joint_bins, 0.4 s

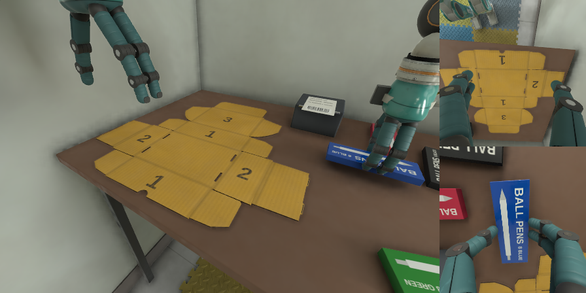R joints 76 46 -69 71 81 -81 -122, 557 -213 824, -1 0 -100, -95 30 1, 50, tips 0 -34 145, 12 33 147, -12 33 147. L joints 79 69 -60 108 92 -93 -51, 443 243 970, -1 0 -100, 29 96 0, 126, tips 0 75 145, 12 -74 147, -12 -74 147. Torso joints 477. Base. Head 13 34. Camera 195 20 1048, 81 19 -56, 23 -97 0

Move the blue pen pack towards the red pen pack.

128 117 127 106 126 133 117 70 128 128 128 128 128 128 128 128 128 128 128 128 128 128 128 128 255 128 128 128 128 128 128 128 128 128 128 128 128 128 128 128
